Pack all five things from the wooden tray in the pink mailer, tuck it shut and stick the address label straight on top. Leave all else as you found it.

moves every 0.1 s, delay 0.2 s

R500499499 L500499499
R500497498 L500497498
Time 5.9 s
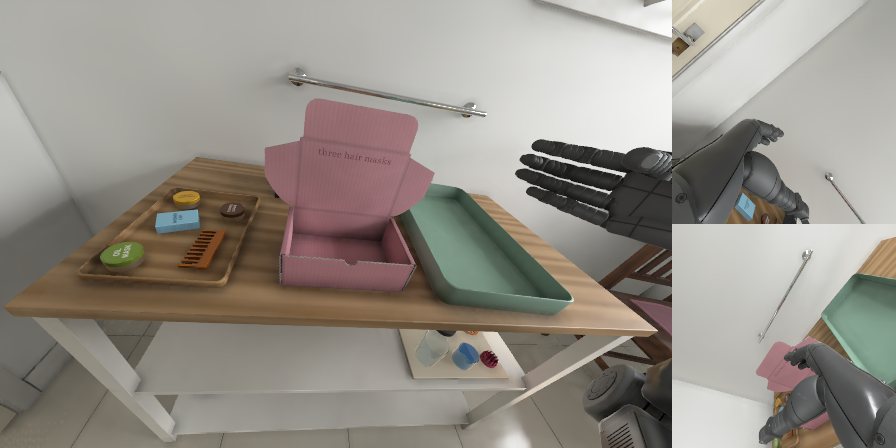C534 R560507302404493527525520595096t515488623i521606624m504606625r487607622l472604602e624580275 L423508286544492589589513457096t515512623i521394624m504394625r487393622l472396602e394587224 E475514

R500492497e500495499 L500492497e505497502
R500487496501500500500e499490497 L500486496501500500500e510493501
R501482496e498487495 L501481495e513490497
R501479497e498484493 L501479497e514487494
R500475497501500500500e499479492 L500475498e515482493
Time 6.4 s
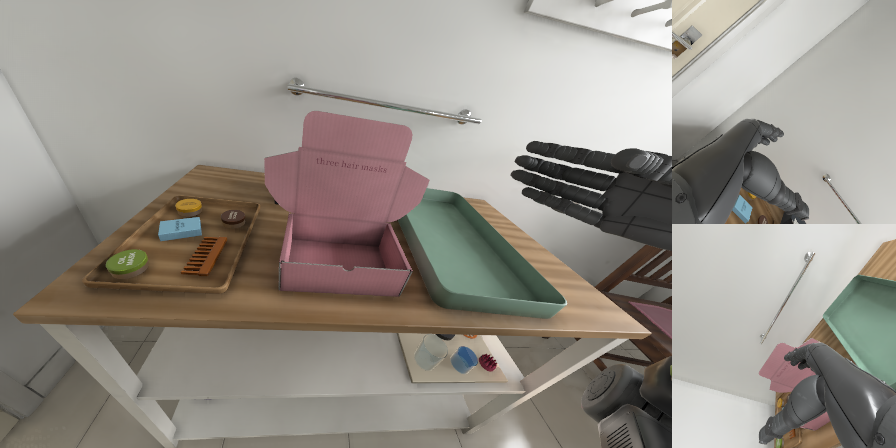C533 R559508304404492526524520595096t515488623i521606624m504606625r487607622l472604602e623581278 L422508287544491589589513457096t515512623i521394624m504394625r487393622l472396602e394590228 E475514

R500473498e501476491 L500473498500500500500e514479495
R499472499e503473492 L499472499e513478497
R500474499e502475492 L499474499e512479495
R500476498e501477492 L499476499e512480493
R499477499e500479492 L500478499e512481492
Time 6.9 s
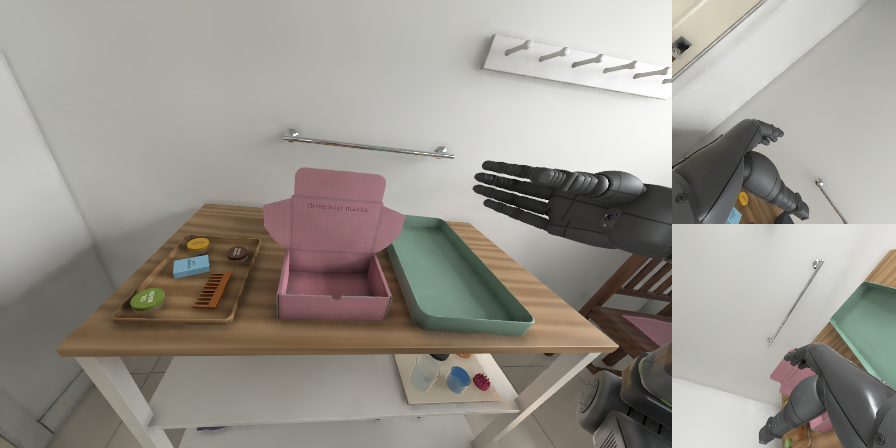C528 R554512315403492525523519595096t515488623i521606624m504606625r487607622l472604602e618586285 L417512296543491590590513458096t515512623i521394624m504394625r487393622l472396602e397596234 E475514

R499477499e500479493 L499478499e511481492
R499477499e501479493 L499478499e511481493
R499477499e501478493 L499477499e510480494
R499477499e502478493 L499477499e510479495
R499479499e501480493 L500479499e510481495
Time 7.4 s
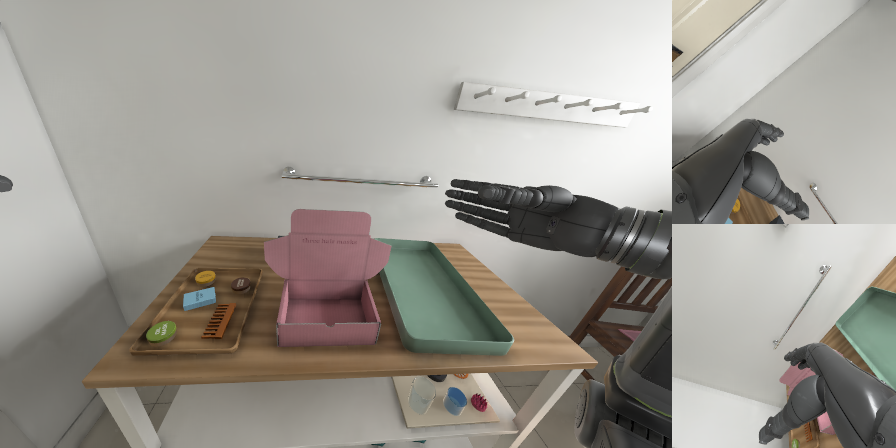C524 R549517325403492524522519596096t515488623i521606624m504606625r487607622l472604602e613591292 L412517305542491590590513459096t515512623i521394624m504394625r487393622l472396602e399602240 E475514

R500478499e501479493 L499479499e509481495
R500479499e501479494 L499480499e509481494
R499478499e502478494 L499479499e509480495
R499479500499500500500e502478494 L499479499e509480496
R499478500e502478494 L499478499e508479497
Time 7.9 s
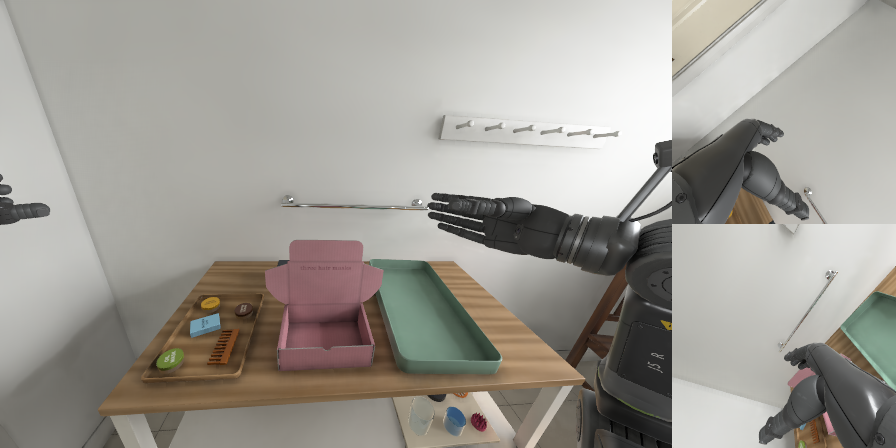C520 R544521334403492524522519596096t515488623i521606624m504606625r487607622l472604602e609596298 L407521314542491590590513459096t515512623i521394624m504394625r487393622l472396602e399607246 E475514

R499479499e501479495 L499480500e508481497
R498480499e501480495 L498481500e508481497
R498480500e502479494 L498481500e508481498
R499479500e503479494 L499480500e508480498
R499478500e503477495 L499479500e508479499
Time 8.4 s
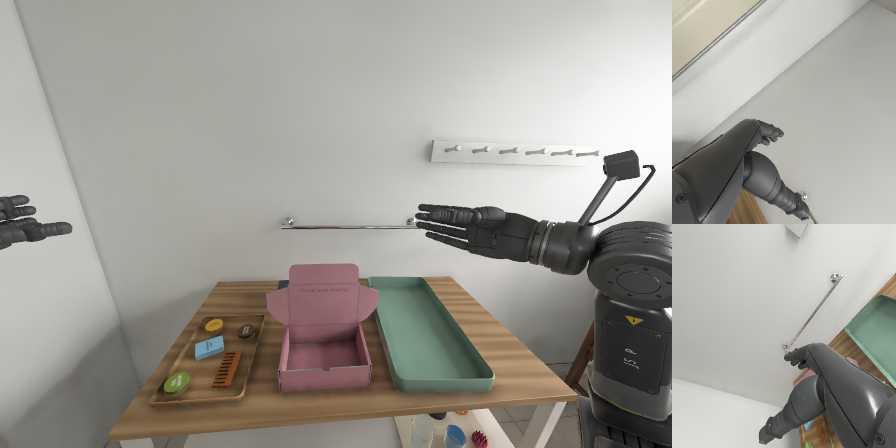C517 R541523340403492524522520596096t515488623i521606624m504606625r487607622l472604602e607597301 L404523320542491590590513459096t515512623i521394624m504394625r487393622l472396602e401609249 E475514

R499479500e502478495 L499480500e508480500
R499481500e502479495 L498482500499500500500e509481500
R499484500e501483494 L498485500e510484498
R498488500e500487495 L498489499e510488498
R498493500499500500500e501492497 L499494500e508494501
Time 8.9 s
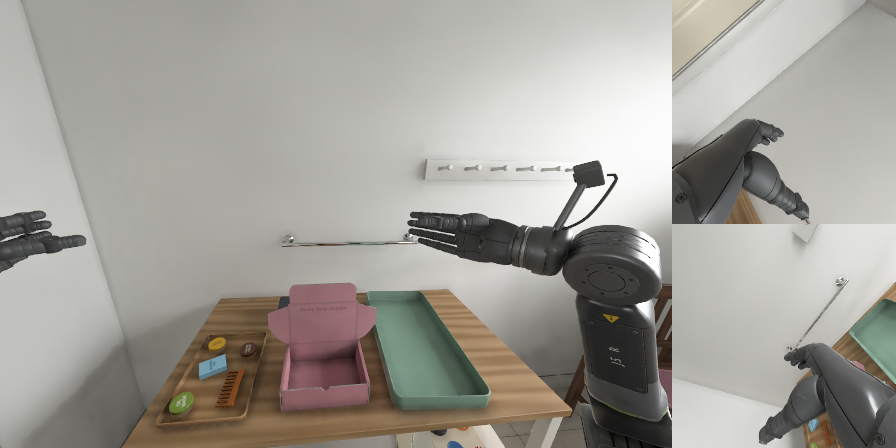C515 R539526346403492523522520596096t515488623i521606624m504606625r487607622l472604602e606599303 L401526325542492590590513459096t515512623i521394624m504394625r487393622l472396602e403612254 E475514

Re502496499 L499498500e505498503
Le502500502
hold
hold
hold
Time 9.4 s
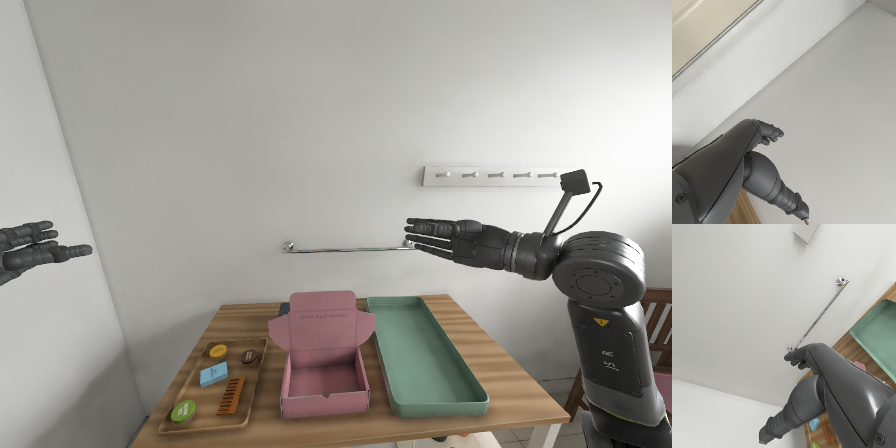C515 R538528348403493524522521595096t515488623i521606624m504606625r487607622l472604602e606600303 L401528327542492591590513459096t515512623i521394624m504394625r487393622l472396602e406613255 E475514

B501499497
B507496487
B516492471
B525487454
B531483443
B535481436
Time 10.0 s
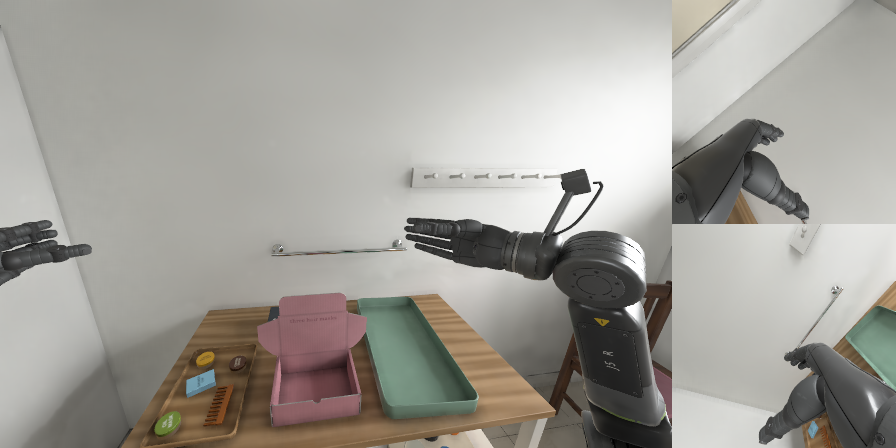C515 R538527348403492524522520596096t515488623i521606624m504606625r487607622l472604602e606600305 L401528327542491590590513459096t515512623i521394624m504394625r487393622l472396602e406613257 E475514

B536480434
B533481438
B529484446
B522488459
B513493475
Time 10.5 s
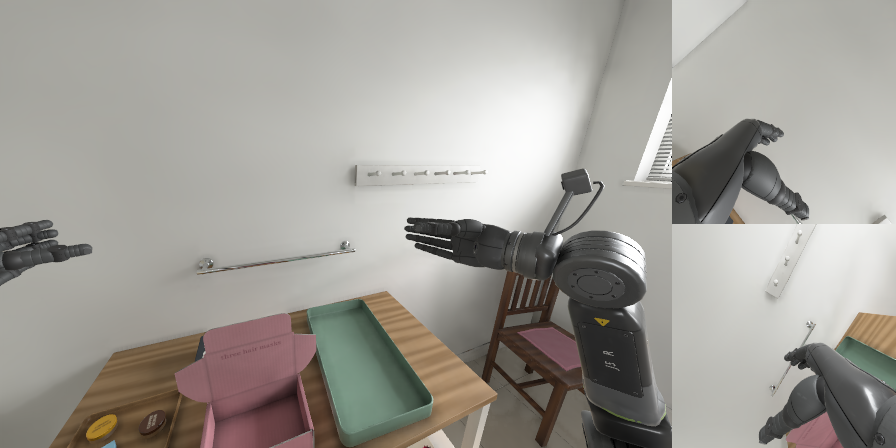C515 R538528348403493524522521595096t515488623i521606624m504606625r487607622l472604602e606599302 L401529327542492590590513459096t515512623i521394624m504394625r487393622l472396602e406613254 E475514

hold
hold
hold
hold
hold
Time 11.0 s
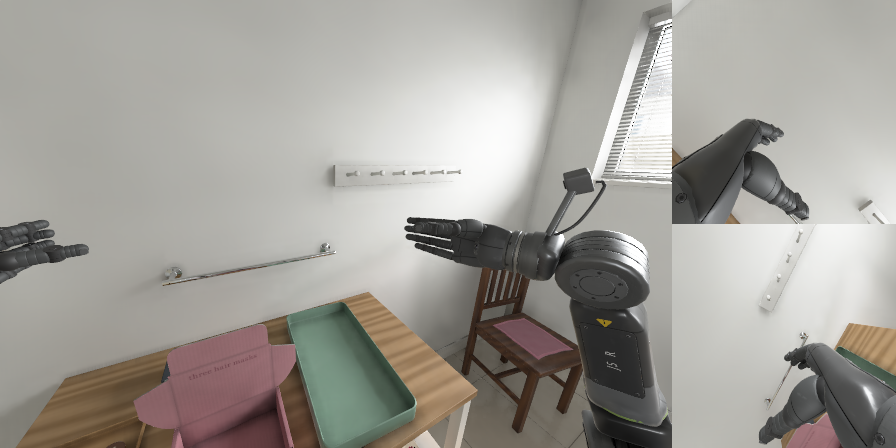C515 R537527347403493523522520595096t515488623i521606624m504606625r487607622l472604602e606599303 L400528326542492590590513459096t515512623i521394624m504394625r487393622l472396602e405613255 E475514

hold
hold
hold
hold
E503504
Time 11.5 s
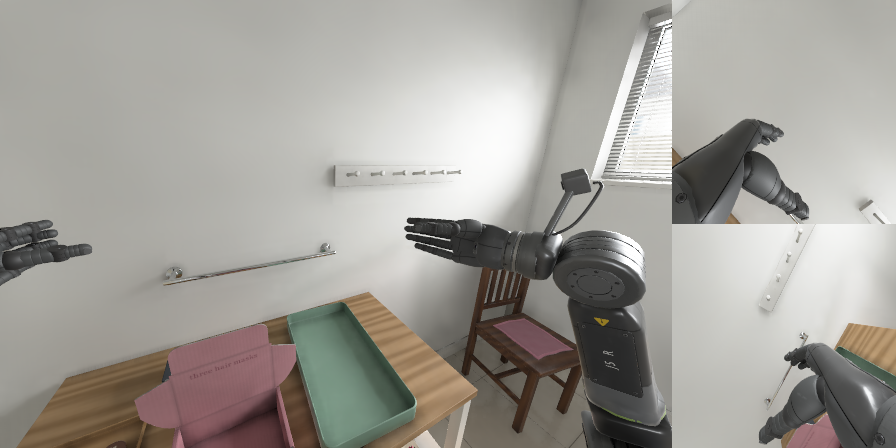C515 R538528348403493524522521595096t515488623i521606624m504606625r487607622l472604602e606599302 L401528327542492590590513459096t515512623i521394624m504394625r487393622l472396602e406613255 E475514

E518524
E540555
E561583
E570594
E562584
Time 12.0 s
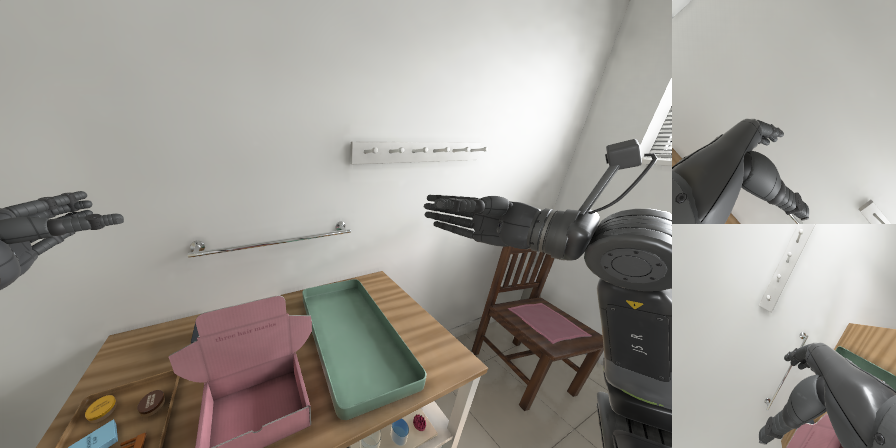C523 R549524344406493533531521593096t515488623i521606624m504606625r487607622l472604602e613596292 L411525336550492586586513451096t515512623i521394624m504394625r487393622l472396602e409610265 E480522

E541555
hold
hold
hold
hold
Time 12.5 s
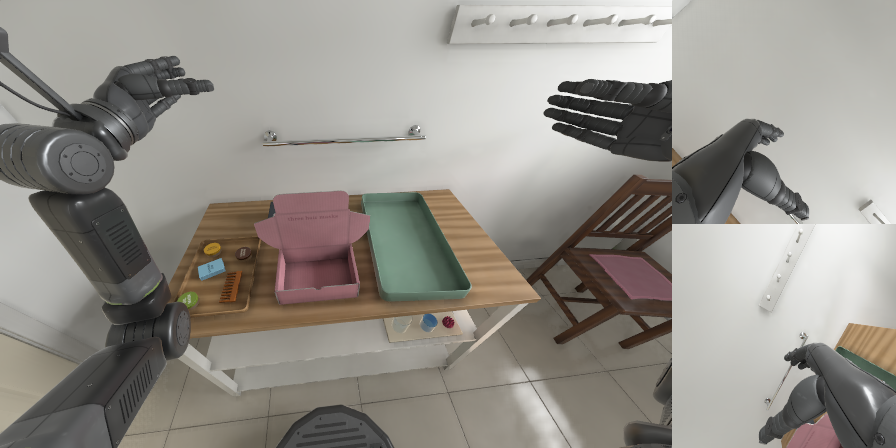C542 R577517330417493555553521582096t515488623i521606624m504606625r487607622l472604602e626589265 L441517358570492571571513431096t515512623i521394624m504394625r487393622l472396602e421602289 E495542

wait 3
Li499500500m500507500r500502500
Li497500500m500533494r500520501l501508504
Li495500500m501555473r501552487l503537506
Li495500500m502551457r502562458l507561486
Lm502528460r502542447l506554460
Lm501509478r502515460l505527455
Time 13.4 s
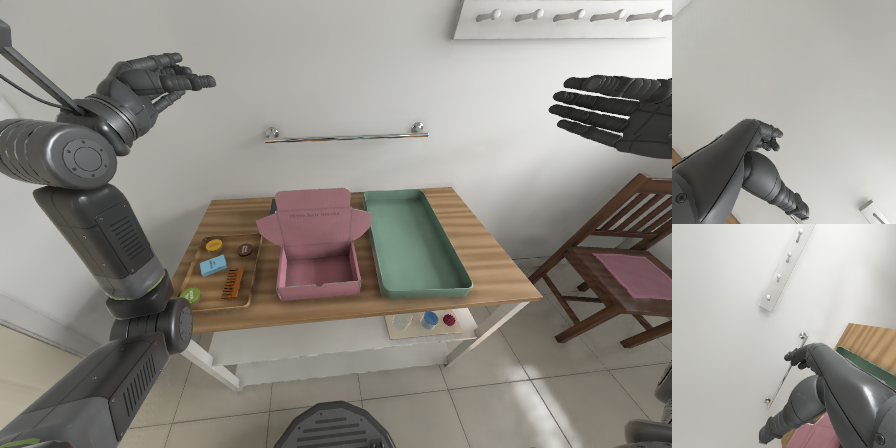C543 R578517330417493556553521582096t515488623i521606624m504606625r487607622l472604602e626588264 L442517358571492570571513430086t515512623i518395624m504428618r488417621l473408608e422602290 E495542

Lm501503492r501502486l501504473
Lm500501495r500500498l500500491
Lm500500496r500500498
Lr500500498l500500498
Lr500500498
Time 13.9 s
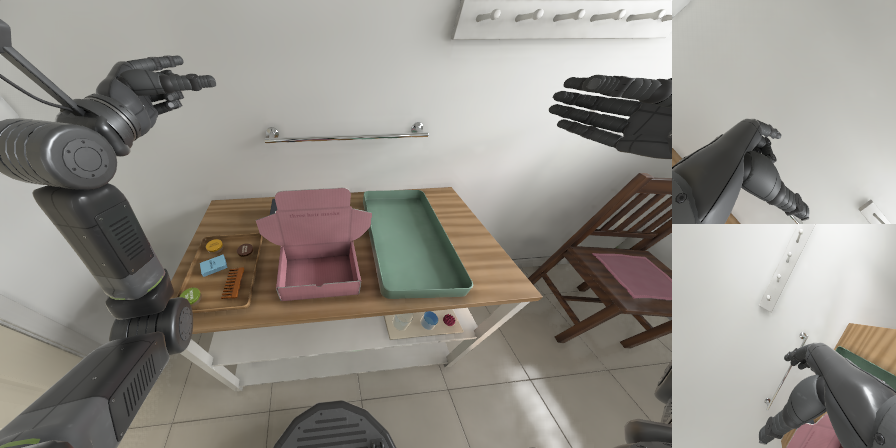C543 R578517330417493556553521582096t515488623i521606624m504606625r487607622l472604602e626588264 L442517358571492570571513430071t515512623i515395624m506457577r490460569l479461563e422602290 E495542

Lr500500498l500500498
Ll500500498
R497501499499498502500t500505501i500495501m500494500r500495500l500496502 L496503499500499501500t500495502i500510502
R493505497496495505500t500511501i500489501m500489500r500489500l500492504 L493509499499498502500t500489502
R487512494492489510500t500511501i500488501m500488500r500488500l500492504 L485521498498495504500t500489501i500509501
R480520492488482516500t500512500i500488500m500488500r500488500 L477534498497491506500t500495500i500505500
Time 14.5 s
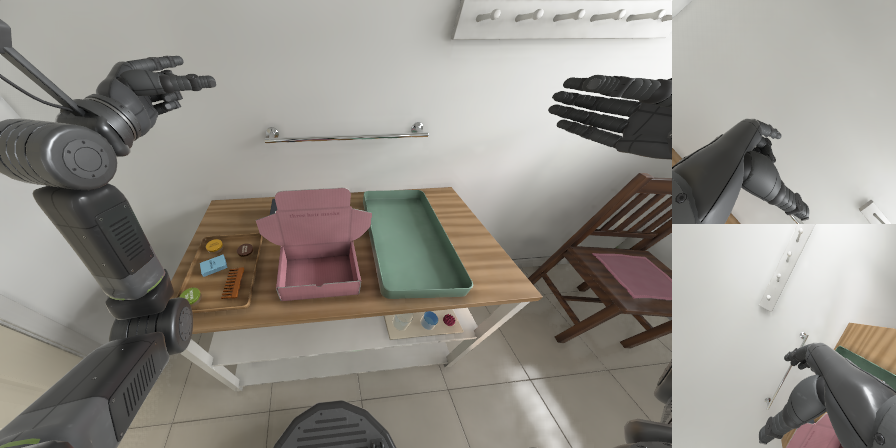C543 R577517330417492555552522582096t515489623i521604625m504605625r487606622l472603603e626589264 L441518358570492571571513431070t515511623i515397624m506457575r490460566l478461560e421602289 E495542

R476526490485478521500t500512500i500489500m500488500r500488500l501494503 L471547499495489510500t500497500
R474527489483477522500t500512500i500489500m500488500r500488500l501490503 L470556501493490513500t500498500i500503500
R474527489483477522500t500513500i500489500m500488500r500488500l500486502 L472561503491492516500t500490501i500510501m500500498r500499498l501499498
R476526489483476522500t500511500i500489500m500488500r500488500l500486501 L474564507489494517500t499500500i500501500m500500499r500499500l501500500e478516460
R480523488483476524500t500503500i500498500m500499500r500495500l500493500 L475565512487496517500t500500499i500498500m500499500r500500501e477510464
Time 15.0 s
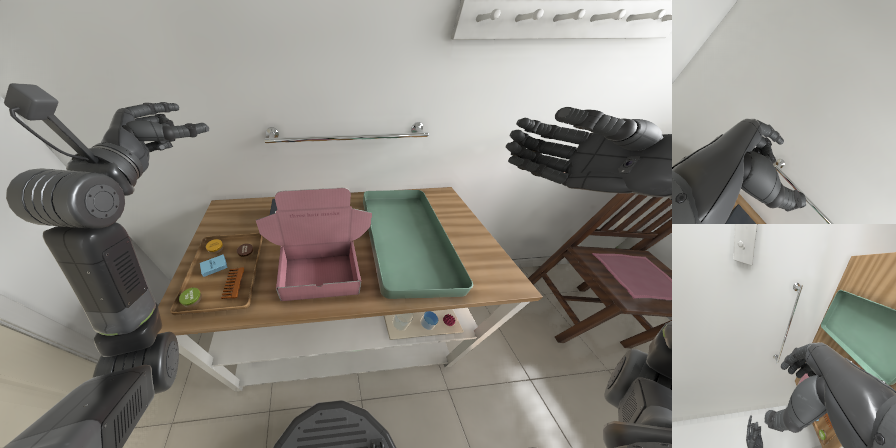C543 R567527325408475530514552584062t515508624i521585626m504585625r488586622l473591608e617601266 L430539358559508580578520441053t515500625i515408625m506457575r490460566l478461560e416614275 E495542

R485518488484478525500t501514498i500493499m500496499r500496500l500495500 L476564515486499515500t500503499m500500501l500500501e479504471
R491513488484480526500t500501500i500497500m500497500r500498500 L476564517485501514500e480500477
R496509488484481526500i500498500m500499500 L476563518485502513500e481496483
R501506487484481526500t500510498i500492499m500496499 L476563519485502511500e482493489
R503504487484481527500t500499500i500499500m500499500 L475562519485503509500
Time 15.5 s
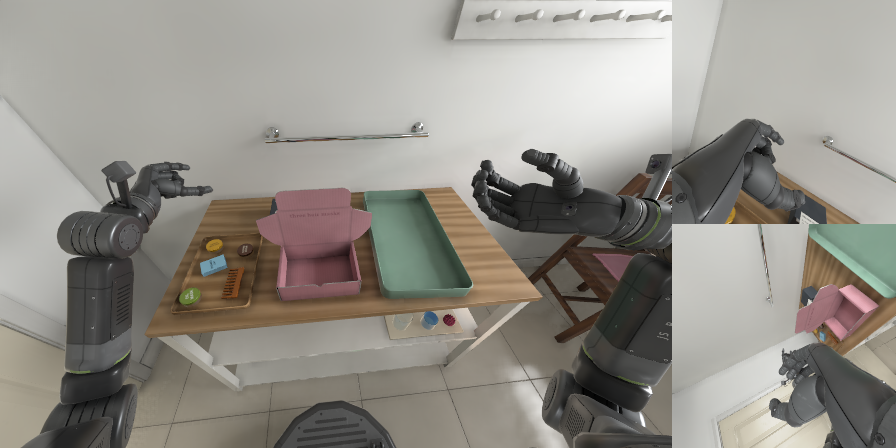C543 R559537318418444508460567562039t515522624i521574625m504576625r488575622l472577609e601619263 L418571364548539578575528440051t515498624i515409626m506456574r490460566l479461560e405618258 E495542

R507503489484482528500t500499500i500501500 L473563519485504507500
R510504491484482528500 L472562518485504506500
R513505493484483528500 L472562517485504504500
R516505496484483528500 L473563517485505502500
R520506498484484528500e483509476 L476560516487505501500
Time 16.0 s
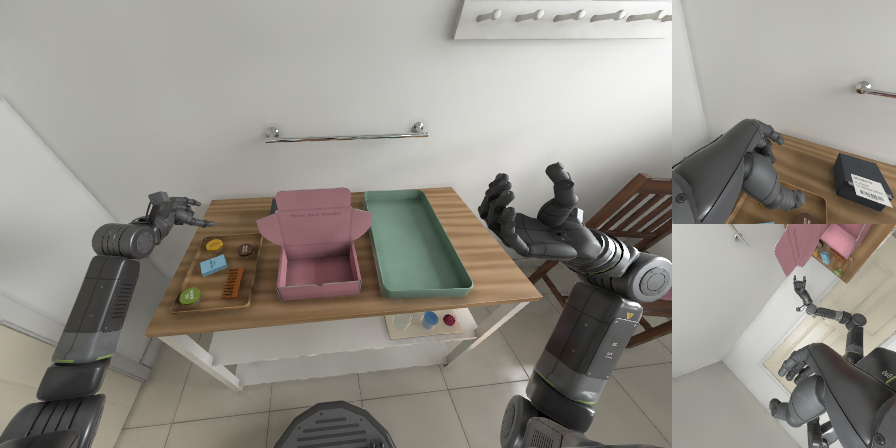C543 R562539312453412508415547521036t515522624i521572625m504573625r488574622l472576609e585629255 L404607373544567560566522428051t515498624i515408626m506457574r490460566l479461560e397614256 E495542

R524507500484484529500e493505469 L479556515488505499500
R525509502484484528500e502502465 L485543511491504499500
R526511503484483528500e501500467 L491527508494503499500
R520510503488487522500e499500476 L497515504
R510505501495494512500e499500489 L499504502499500500500
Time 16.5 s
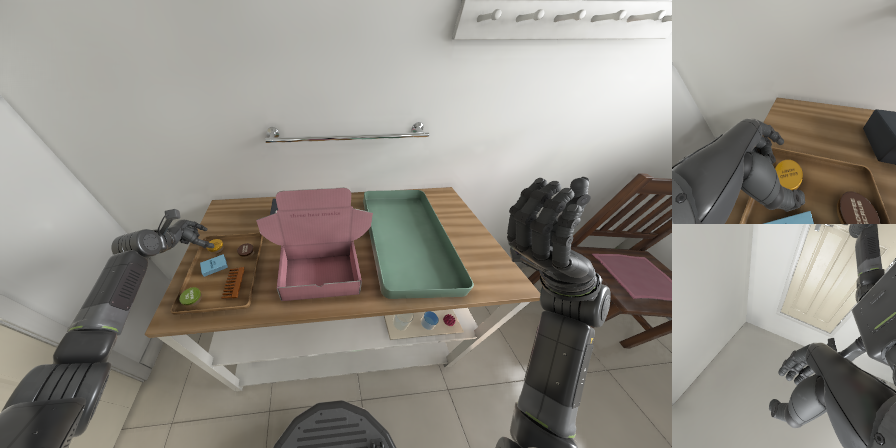C543 R576542312501405532402492481037t515521624i521573625m504573625r488574622l472576609e578633240 L390641381548580536558503418051t515498624i515408626m506457574r490460566l479461560e397607266 E495542

Re499500497
hold
hold
hold
R501499500
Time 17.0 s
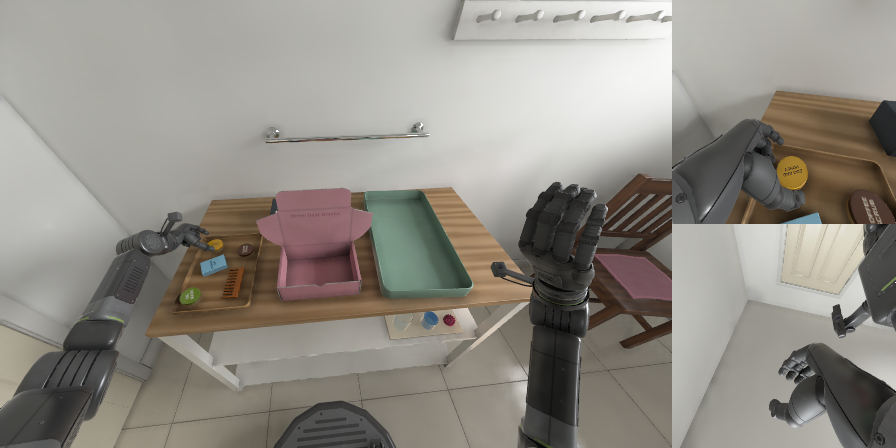C543 R581545313516411544409470472037t515521624i521573625m504573625r488574622l472576609e578633234 L389645382549581533557500418051t515498624i515408626m506457574r490460566l479461560e398606270 E495542

R501498500
hold
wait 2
R511508503493493512500e502499487
R521516507487485523500e502498477
R525522510485482529500e499498476
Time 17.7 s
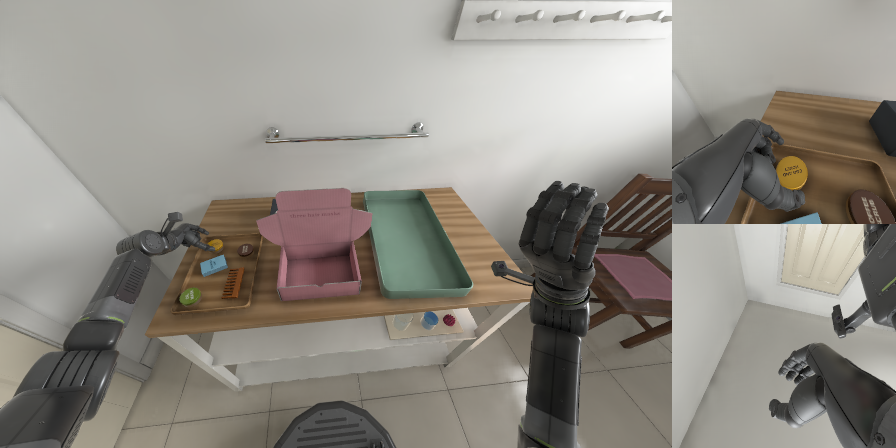C543 R581545313516411543409470472037t515521624i521573625m504573625r488574622l472576609e578633235 L389645382548581534557500418051t515498624i515408626m506457574r490460566l479461560e398606270 E495542

R524523511485482529500e498498479
R522526513485482529500e499497480
R519527514487481528500e503495482
R515529515487481528500e500497485 L501499500
R512530515488480529500e494499489
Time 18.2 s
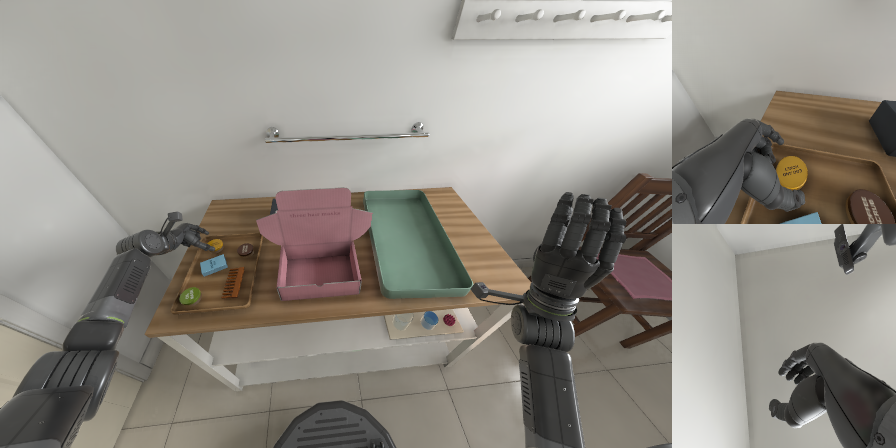C543 R594557320534439572445425463037t515521624i521573625m504573625r488574622l472576609e578632223 L389645382549581534557500418051t515498624i515408626m506457574r490460566l479461560e398606270 E495542

R508530516488479529500
R504529516489479528500
R500529517490479527500
R497528517490478527500
R493527518490477527500
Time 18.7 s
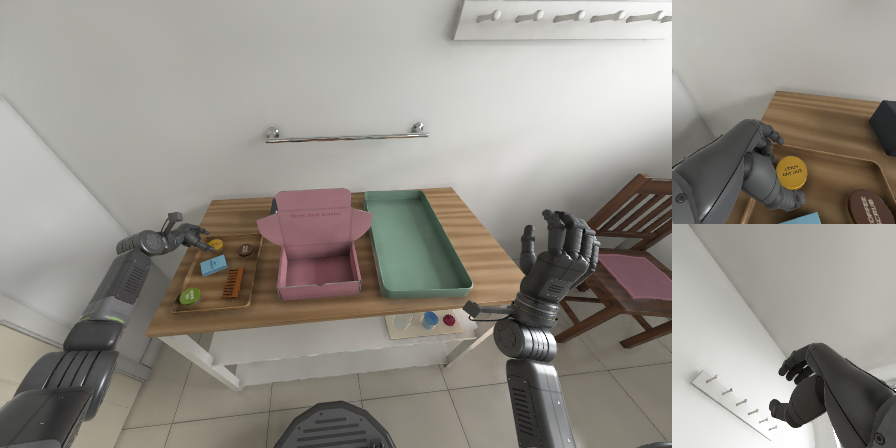C543 R599575329524475594505404473037t515521624i521573625m504573625r488574622l472576609e577631217 L389645382548581534557500418051t515498624i515408626m506457574r490460566l479461560e398606270 E495542

R489525518490477528500
R485522518491477527500
R481520517491477526500 L500499500
R478518517490476526500
R475515517489475525500
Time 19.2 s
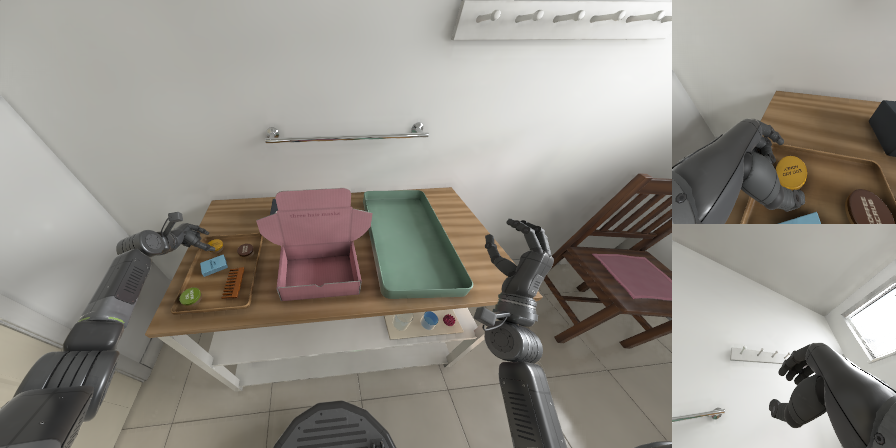C543 R593590339489496599557418503037t515521624i521573625m504573625r488574622l472576609e577631217 L389645382548581534557500418051t515498624i515408626m506457574r490460566l479461560e398606270 E495542

R472512516489475524500
R470511515488475524500
R469507514486475523500e494506517
R467505512485474521500e500504520
R467504510482475520500e502503522
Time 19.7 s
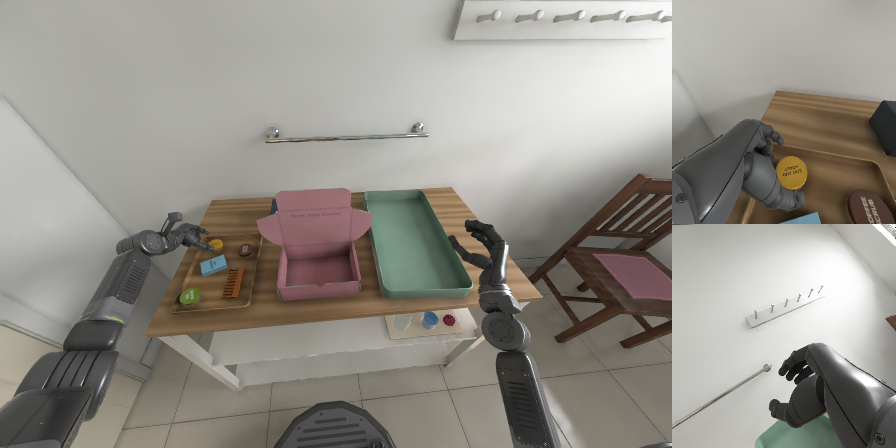C543 R576598347446500584575455548037t515521624i521573625m504573625r488574622l472576609e578632221 L389645382548581534557500418051t515498624i515408626m506457574r490460566l479461560e398606270 E495542

R467503509480475518500e505501525
R469502507476477515500e512499529
R473502505473478511500e520495532
R481502503469482507500
R490502501466487503500
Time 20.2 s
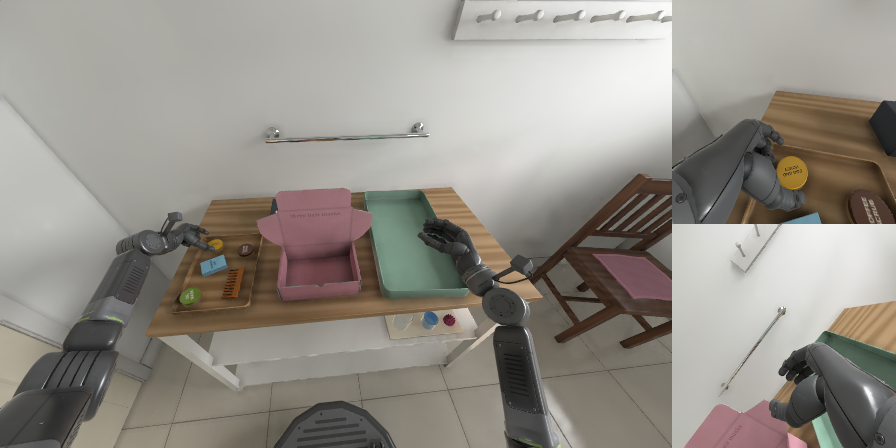C543 R557600351414498552552504586037t515521624i521573625m504573625r488574622l472576609e580633234 L389645382548581534557500418051t515498624i515408626m506457574r490460566l479461560e398606269 E495542

R502502500465494497500
R512501501467499493500
R514500500474501493500
R512500500483501494500
R506500499491501497500
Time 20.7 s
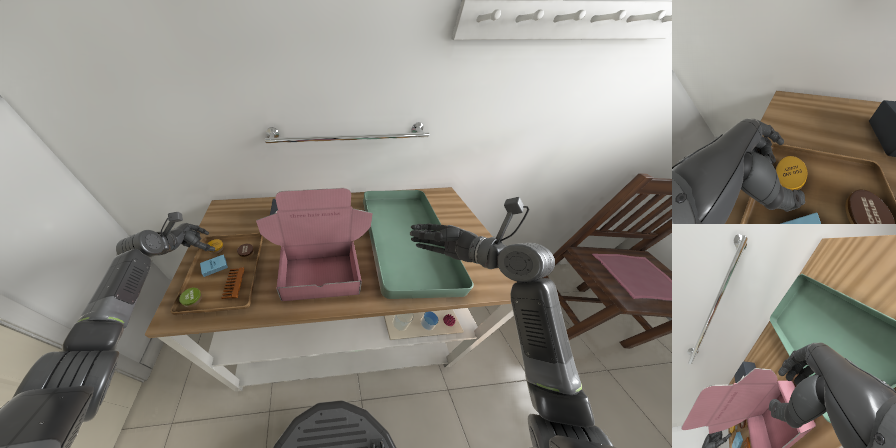C543 R553602351406516531535552578037t515521624i521573625m504573625r488574622l472576609e596624253 L389645382548581534557500418051t515498624i515408626m506457574r490460566l479461560e398606269 E495542

hold
hold
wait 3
R499499499 L500498499
hold
R499499499
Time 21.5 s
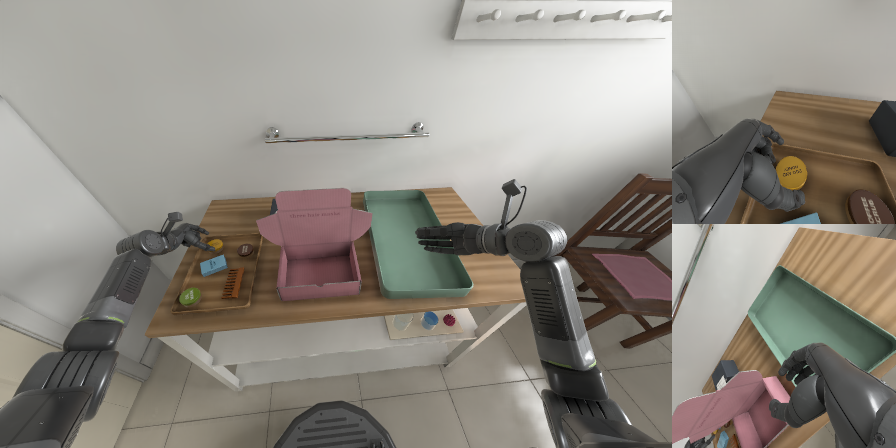C543 R557603352408529528540565564037t515521624i521573625m504573625r488574622l472576609e601620259 L389645382548581533557500418051t515498624i515408626m506457574r490460566l479461560e398606269 E495542

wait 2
Lt500496500i500501500
Li500503500
hold
Lt500496500
Lt500489500i500509500m500500498r500499498l500500498
Lt500498500i500501500m501500500r500500499l500500499
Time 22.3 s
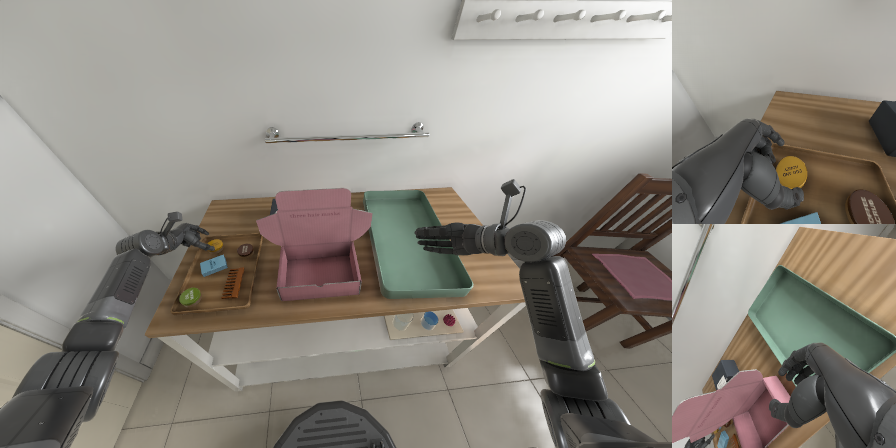C543 R556603351408529528540565564037t515521624i521573625m504573625r488574622l472576609e601620259 L389645382548581533557500418046t515495624i515411626m506457574r490460566l479461560e398606269 E495542

Lt500503500m500500501r500500501l500500501
Lm500500501r500500501l500500501
hold
L500500499t500497500i500501500
L501506500t500490500i500507500
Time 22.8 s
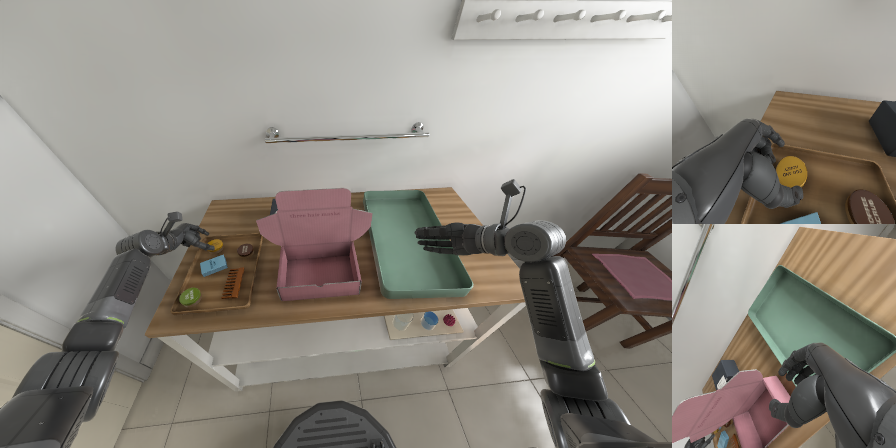C543 R556603351408529528540565564037t515521624i521573625m504573625r488574622l472576609e601620259 L389645382548581533557500418044t515494624i515412626m506457574r490460566l478461560e398606269 E495542

L503513501t500488500i500510500
L504516501t500496500i500510500
L504514501t500498500i500504500
L502509500t500498500i500503500
Lt498497500i500505499
